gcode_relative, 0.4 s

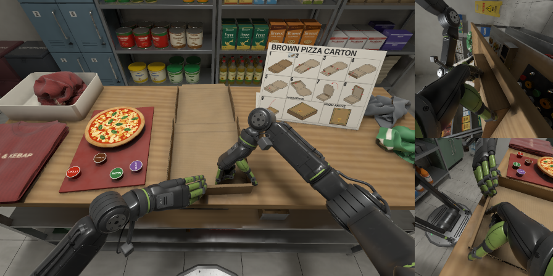R 382 -83 28, -45 -17 -88, -5 99 -16, 76, tips 18 -18 121, 15 102 125, 7 43 75, -10 40 66, -21 39 60. L 364 71 46, 73 -14 -67, 11 99 -8, 96, tips 15 14 121, 23 -105 124, 2 -106 125, -12 -107 122, -28 -105 102. Base. Head 0 49. Camera 97 0 577, 66 0 -75, 0 -100 0

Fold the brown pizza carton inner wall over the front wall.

T1 G91 G1 X0.1 Y1.0 Z0.1 A0.0 B0.0 C0.0 S91.0
T1 M100 (thumb) 2.0 -20.0 -10.3
T1 M100 (index) -3.0 5.8 -1.9
T2 G91 G1 X0.1 Y1.0 Z-0.1 A0.0 B0.0 C0.0 S90.4
T2 M100 (middle) 0.0 -0.1 0.9
